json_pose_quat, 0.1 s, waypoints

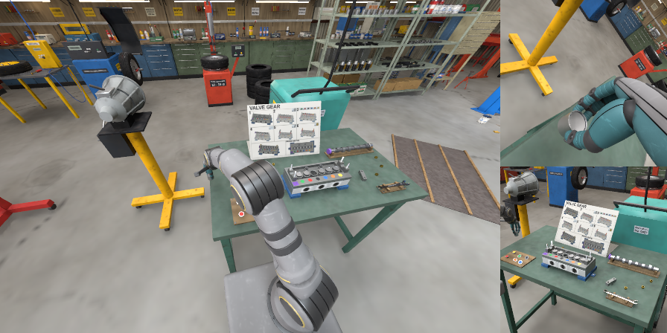R 589 190 73, -1 0 -100, 97 25 -1, 22, tips 12 21 104, 20 56 106, 5 55 105. Base. Camera 20 140 652, 69 -18 -70, -25 -97 0
{"arm": {"position": [0.589, 0.190, 0.073], "rotation": [0.003, -0.611, -0.792, 0.001], "gripper": 0.022, "thumb": [0.012, 0.021, 0.104], "index": [0.020, 0.056, 0.106], "middle": [0.005, 0.055, 0.105]}, "base": [0.000, 0.000, 0.000]}

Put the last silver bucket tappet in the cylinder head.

{"arm": {"position": [0.589, 0.190, 0.074], "rotation": [-0.001, -0.610, -0.792, -0.001], "gripper": 0.008, "thumb": [0.014, 0.035, 0.101], "index": [0.019, 0.046, 0.103], "middle": [0.005, 0.049, 0.103]}, "base": [-0.012, -0.035, -0.002]}
